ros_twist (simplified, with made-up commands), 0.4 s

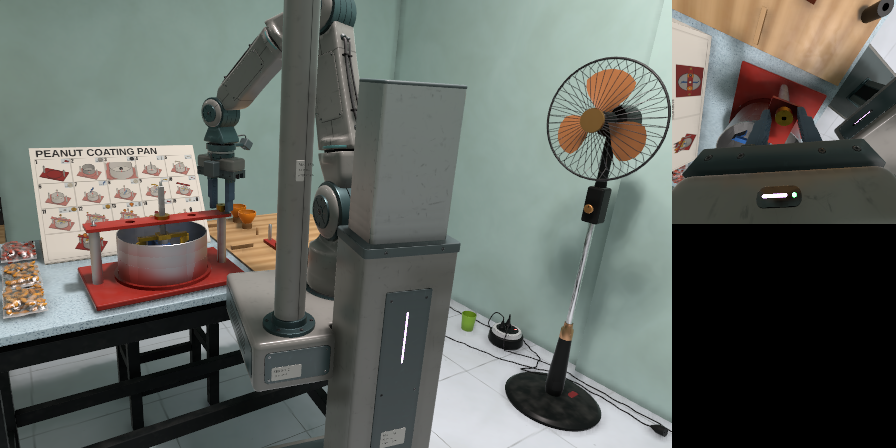R 388 199 169, 0 0 -100, -75 -67 0, 38. Base. Camera -785 360 489, 89 -36 -29, -35 -93 7

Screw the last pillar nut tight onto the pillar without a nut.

twist: {linear: {x: 0.008, y: -0.012, z: 0.076}, angular: {x: 0.00, y: 0.00, z: 0.02}}
gripper: {position: 0.038}
cmd_vel: {linear: {x: 0.000, y: 0.000}, angular: {z: 0.000}}
